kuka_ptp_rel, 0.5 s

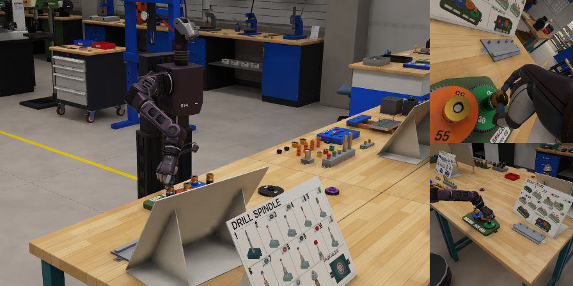R joints 97 44 -125 62 -111 55 -96, 625 -405 939, 1 0 -100, 62 -78 0, 13, tips 9 22 90, 14 57 92, 5 38 53, -8 35 47, -18 35 43. Torso joints 690. Base. Camera 2224 -1353 1671, -78 56 -29, 58 82 2

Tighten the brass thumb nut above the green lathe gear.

PTP_REL {A1 0.24, A2 0.15, A3 0.28, A4 0.07, A5 0.08, A6 -0.46, A7 -1.27}
GRIP(0.0)
SET_ring({ring_x -0.9, ring_y 0.8, ring_z -0.9})
